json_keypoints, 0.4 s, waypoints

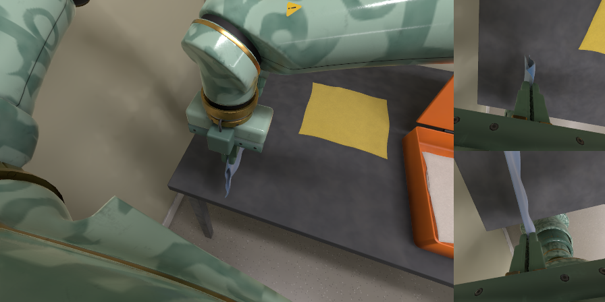R 323 125 188, 1 0 -100, 15 -99 1, 2. L 508 154 186, -2 0 -100, 15 -99 0, 2. Base. Head 29 57. Camera 146 34 514, 47 26 -84, 48 -88 0
{"right": {"points": [321.5, 125.3, 307.8, 321.0, 135.8, 187.7, 324.3, 113.8, 187.8]}, "left": {"points": [510.5, 153.8, 305.8, 510.0, 142.8, 185.8, 506.6, 164.7, 185.9]}, "base": [0.0, 0.0, 0.000], "head": [0.499, 1.000]}

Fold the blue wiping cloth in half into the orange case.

{"right": {"points": [321.2, 125.2, 307.3, 320.5, 134.7, 187.3, 323.5, 114.7, 187.4]}, "left": {"points": [510.7, 153.9, 305.4, 510.3, 144.0, 185.3, 507.3, 163.7, 185.4]}, "head": [0.498, 1.000]}
